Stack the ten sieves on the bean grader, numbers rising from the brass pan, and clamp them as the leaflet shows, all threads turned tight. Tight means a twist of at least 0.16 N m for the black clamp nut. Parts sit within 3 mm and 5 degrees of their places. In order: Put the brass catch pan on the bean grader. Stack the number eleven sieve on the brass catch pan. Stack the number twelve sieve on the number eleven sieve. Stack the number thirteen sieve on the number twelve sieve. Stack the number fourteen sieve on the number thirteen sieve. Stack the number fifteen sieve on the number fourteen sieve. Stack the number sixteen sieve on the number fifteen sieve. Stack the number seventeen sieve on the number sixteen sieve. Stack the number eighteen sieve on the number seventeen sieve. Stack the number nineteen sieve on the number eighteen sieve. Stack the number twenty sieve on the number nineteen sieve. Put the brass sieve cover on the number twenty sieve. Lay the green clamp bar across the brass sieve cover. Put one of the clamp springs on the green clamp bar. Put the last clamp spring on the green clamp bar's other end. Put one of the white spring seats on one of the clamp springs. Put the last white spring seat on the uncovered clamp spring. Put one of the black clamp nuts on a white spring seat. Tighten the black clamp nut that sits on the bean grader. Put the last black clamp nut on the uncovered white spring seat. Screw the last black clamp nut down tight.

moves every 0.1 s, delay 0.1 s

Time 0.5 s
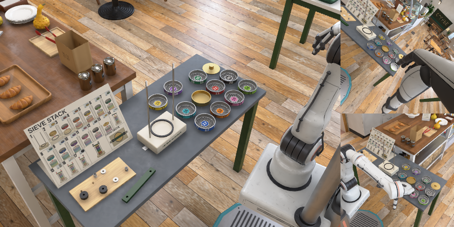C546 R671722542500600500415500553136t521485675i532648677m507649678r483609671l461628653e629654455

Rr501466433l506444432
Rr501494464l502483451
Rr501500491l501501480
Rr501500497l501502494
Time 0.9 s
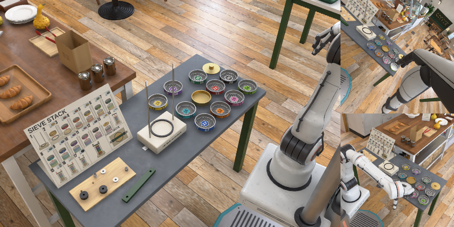C546 R671722542500600500415500553136t521484675i534648677m509649678r485557596l469554591e629654455

B501495500
Rl500501496 B504483500
B508467500
B511455500
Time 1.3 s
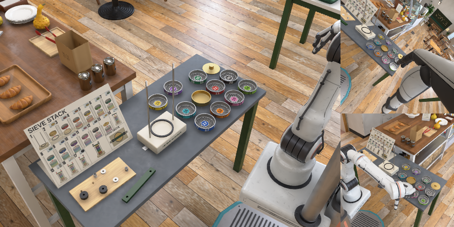C546 R672722544500600500415500553136t521484675i534648677m509649678r486557594l470556586e630654458

B512450500
B511455500
B509464500
B505478500
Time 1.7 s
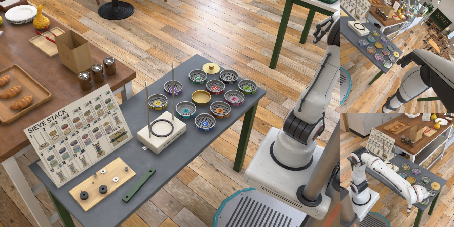C546 R679723567500600499415500553136t521484675i534648677m509649678r486556594l470555585e636654478

hold
hold
hold
hold
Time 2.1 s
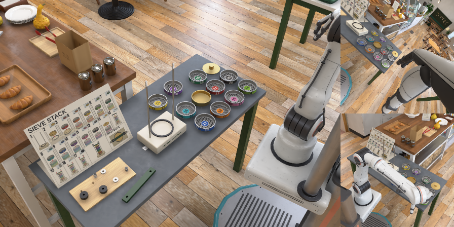C546 R680722569500600500415500553136t521484675i534648677m509649678r486556594l470555585e638654483

hold
hold
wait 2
R499503499e500504500
R499510500e500510500
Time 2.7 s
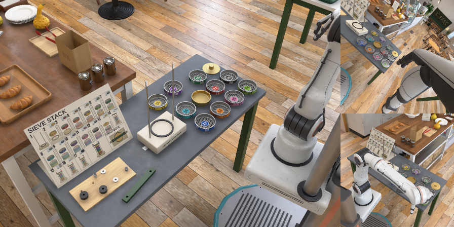C546 R680722570500600500415500553136t521484675i534648677m509649678r486556594l470555585e638654483

R499517500e500517500
R499523500e500521500
R499527499e500522500
R499524499e500521500
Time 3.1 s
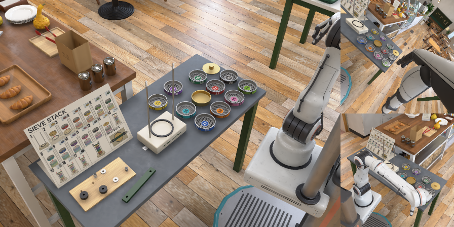C546 R680729570500600500415500553136t521484675i534648677m509649678r486556594l470555585e638661483

R498521499e500520500
R498518500e500520500
R499519500e500521500
R499519500e500521500
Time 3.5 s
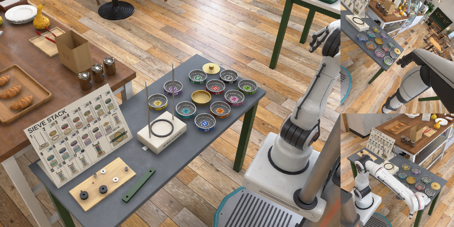C546 R680740570500600500415500553136t521484675i534648677m509649678r486556594l470555585e638669483

R499520499e500521500
R499517499e500521500
R499510499e500518500
hold
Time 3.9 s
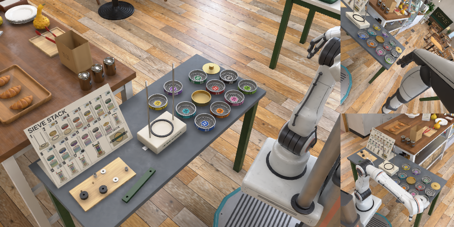C546 R680748570500600500415500553136t521484675i534648677m509649678r486556594l470555585e638679483

R499500500
hold
hold
hold
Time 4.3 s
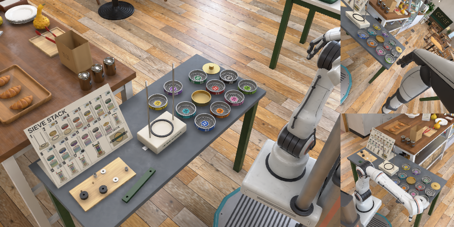C546 R680749570500600500415500553136t521484675i534648677m509649678r486556594l470555585e638681483

R491501501500502500500t500504501i500496501m500496500
R481502504501505499500t500509502i500490501m500491500
R468504507502508499500t500503501i500496501m500499500r500501500
R460505508502510498500t500512503i500495500m500494500r500501498l501500498
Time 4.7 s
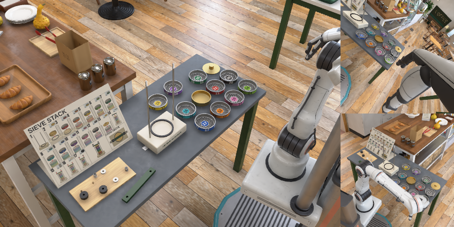C546 R677750571501600500417501556134t521488676i534642679m509645678r486556594l470555585e636680481

R451507510502512498500t500504500i500502499r500501500l501500500
R447507510503513499500t500503500i500498499m500495500r500500501
R446508510503513499500t500498498i500499499m500496500l500500501
R446510509503513499500t500499500i499500500m500498500
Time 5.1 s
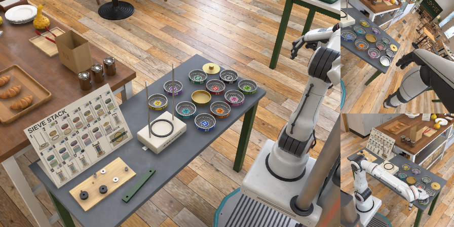C546 R657753575503600501428502569122t522496678i534640678m509640678r486557593l470555584e625678470

R446511508503512499500t500514502i499494501m500491500r500500497l500500498
R447512508503512499500t500501500i500499500m500499500r499500500l501500500
R446514508503511499500t500506500i500496500m500497500r500500499l501500499
R448516507503510499500t500493498i501502499m500504500r500500502l500500501
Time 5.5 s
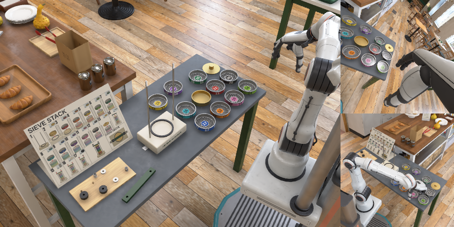C546 R635758579506600501442503582110t522502678i533635679m509633678r486557592l470555584e619679457

R450516506503508500500t500496499
R452517506503507500500r500500501
R454518505503506500500
R454519505502505500500
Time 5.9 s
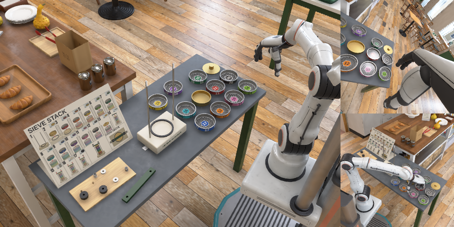C546 R614765582509600502454502589119t521496677i534637678m509637678r486557594l469555585e622680452

R456519506502505500500
R456520506502504500500
R457521506502503500500
R456523506
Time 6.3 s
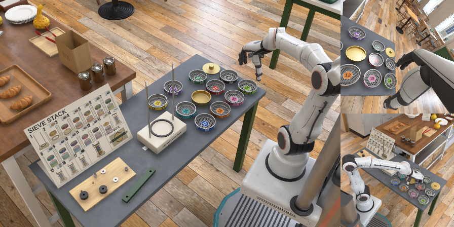C546 R595773584511599503461501592120t521496677i534637678m509637678r486557594l469555585e625679456

R455525506501501500500
R455525506501501500500
R456526506502501500500
R456527506502501500500
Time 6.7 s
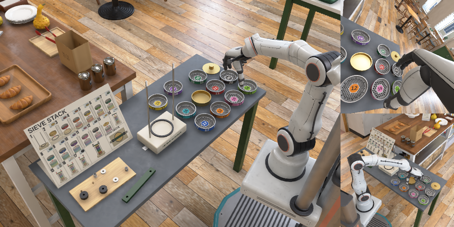C546 R576784587512599503463501593120t521496677i534637678m509637678r486557594l469555585e623678468

R455528505502502499500
R455528505501502499500
R454530504501503499500
R456531503502505499500
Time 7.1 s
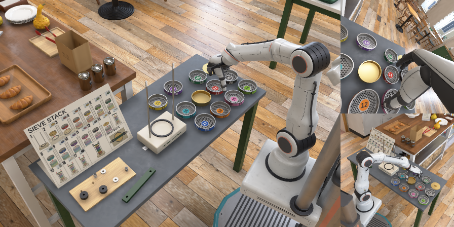C546 R556796589514599504466501594120t521496677i534637678m509637678r486557594l469555585e614680482

R462531500502506499500
R470529500502505500500
R481525500502503500500
R492518500
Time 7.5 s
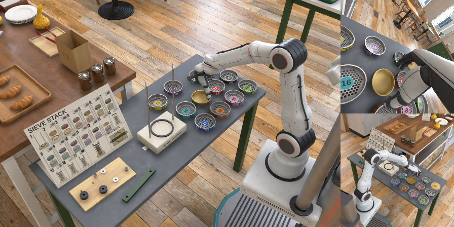C546 R540810589517598504473501596120t521496677i534637678m509637678r486557594l469555585e600685493

R498509499
R500503499500500501500
hold
hold
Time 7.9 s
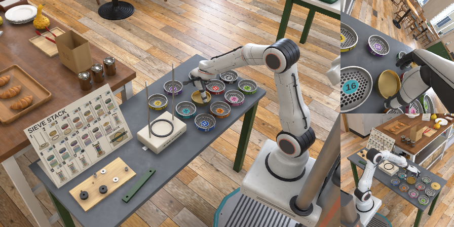C546 R538815589517598504474500597120t521496677i534637678m509637678r486557594l469555585e597687496

hold
hold
R501498499
R502498499
hold
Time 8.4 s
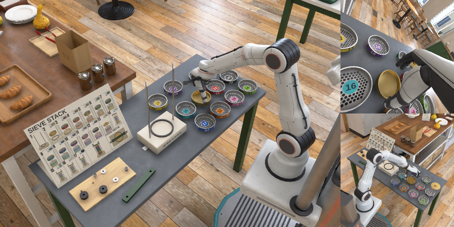C546 R538815589517598504474500597120t521496677i534637678m509637678r486557594l469555585e597687496

R501499500
hold
hold
R502505499
R503511499
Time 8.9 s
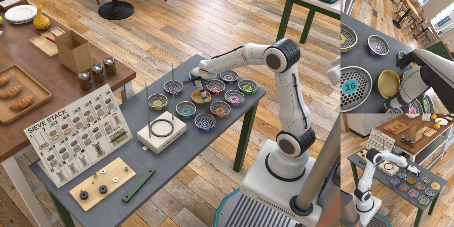C546 R538815589517598504474500597120t521496677i534637678m509637678r486557594l469555585e597687496

R502518500
R501520501t500502500i500496500m500497500
R501518500t500508500i500491500m500492500
R501512499t500511500i500487500m500488500
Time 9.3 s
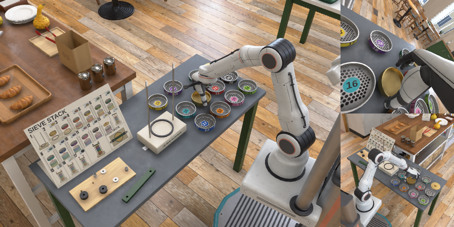C546 R539823589517598504475501597117t521497677i534634678m509635678r486557594l469555585e594689499

Rt500511500i500488500m500488500
R500501500t500499500i500494500m500495500
Rt500502500i500498500m501500500
Rt500510501i499497501m500498500r500501497l501500498
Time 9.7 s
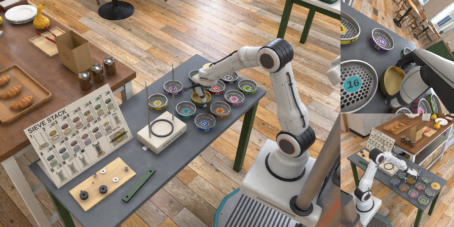C546 R538825589517598504474500597101t521502677i534625678m509625678r486557594l469555585e593690500

R501499499t501517500i499495500m500496499r500500496l501501496
Rt501517500i499493500m500493499r500500496
Ri499491500m500492499r500500496l501501496
Rr500500496l501501497
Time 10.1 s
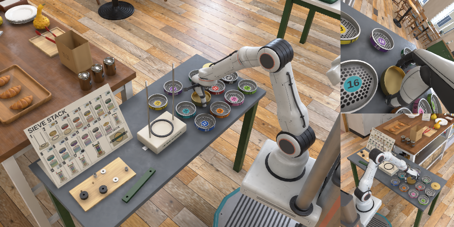C546 R538825589517598504474500597099t522506677i534626678m509626678r486557590l470556581e593690500

R501497500r500501496l501501497
R501490499r500501496l500501497
R500481496
R499473489500499500500r500501496l500501497
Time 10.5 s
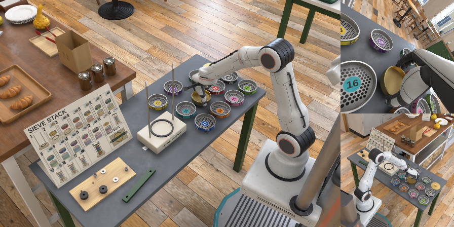C546 R539823589517598504475500597099t522505677i534625678m509626678r486558585l470558577e594689499

R497470480500497500500
R495471467500495500500r499501497l500501497
R493475457500494499500r499501497
R490482450499494499500
